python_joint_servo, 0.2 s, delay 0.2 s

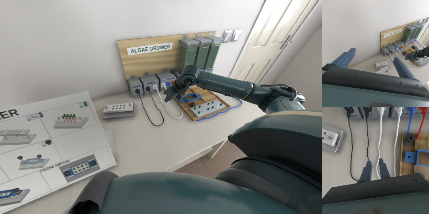R joints 55 65 -55 118 -118 73 34, 494 -276 955, 49 12 -86, 24 -97 0, 22. L joints 98 54 -35 122 -97 86 23, 413 173 1360, 82 -46 -35, -56 -79 -26, 110. Torso joints 395. Base. Head -26 43. Camera 103 -36 1327, 65 -32 -69, -44 -90 0
right.servo_j([0.953, 1.143, -0.961, 2.051, -2.066, 1.269, 0.602])
right.gripper.move(0.022)
left.servo_j([1.712, 0.947, -0.609, 2.137, -1.698, 1.499, 0.403])
left.gripper.move(0.110)
torso.move(0.395)
base.move(0.000, 0.000, 0.000)
head.move(-0.457, 0.759)

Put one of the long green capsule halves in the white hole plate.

right.servo_j([0.851, 1.367, -0.927, 2.139, -2.102, 1.222, 0.836])
base.move(0.000, 0.000, 0.001)
